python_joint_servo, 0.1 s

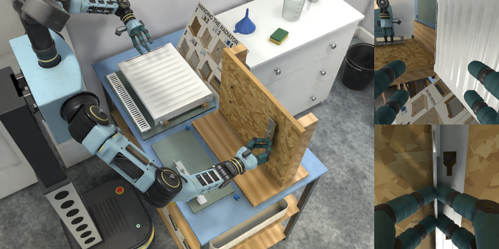R joints 42 61 -81 73 -90 -39 80, 633 -408 219, 99 11 0, -11 99 1, 0, tips 18 -7 129, 19 5 131, -19 6 130, -19 -6 130. L joints 56 65 -80 65 -26 75 68, 483 304 221, 8 -90 -44, -4 44 -90, 64, tips 19 40 131, 19 -40 131, -19 -40 131, -19 40 131. Torso joints 840. Base. Camera 3 -956 1415, 28 52 -80, 87 -50 -2
right.servo_j([0.733, 1.066, -1.416, 1.265, -1.578, -0.688, 1.404])
right.gripper.move(0.000)
right.move_thumb(0.018, -0.007, 0.129)
right.move_index(0.019, 0.005, 0.131)
right.move_middle(-0.019, 0.006, 0.130)
right.move_ring(-0.019, -0.006, 0.130)
left.servo_j([0.973, 1.131, -1.404, 1.131, -0.453, 1.312, 1.190])
left.gripper.move(0.064)
left.move_thumb(0.019, 0.040, 0.131)
left.move_index(0.019, -0.040, 0.131)
left.move_middle(-0.019, -0.040, 0.131)
left.move_ring(-0.019, 0.040, 0.131)
torso.move(0.840)
base.move(0.000, 0.000, 0.000)

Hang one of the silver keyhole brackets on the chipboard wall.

right.servo_j([0.754, 1.037, -1.415, 1.218, -1.598, -0.669, 1.431])
right.move_thumb(0.018, 0.016, 0.116)
right.move_index(0.019, -0.029, 0.103)
right.move_middle(-0.019, -0.028, 0.102)
right.move_ring(-0.019, 0.027, 0.104)
base.move(0.000, 0.000, 0.001)
